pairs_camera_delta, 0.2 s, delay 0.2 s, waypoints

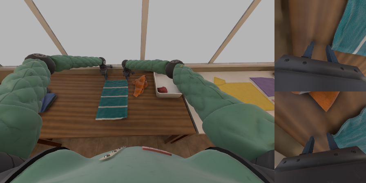R -112 -167 1091, -1 50 87, -38 80 -46, 42. L -367 -170 1093, 0 65 76, 3 76 -65, 40. Base. Head 0 52. Camera 794, 0 -60 -80

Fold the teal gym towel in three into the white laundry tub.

R: position x=-3 y=-5 z=-22 rotation rx=-1.9 ry=-1.9 rz=-3.0 grip=+5 | L: position x=+1 y=-8 z=-22 rotation rx=-1.4 ry=+0.2 rz=-0.1 grip=+8 | base forward=+0 left=-1 turn_left=+0.0 | head pan=+0.1 tilt=-0.1
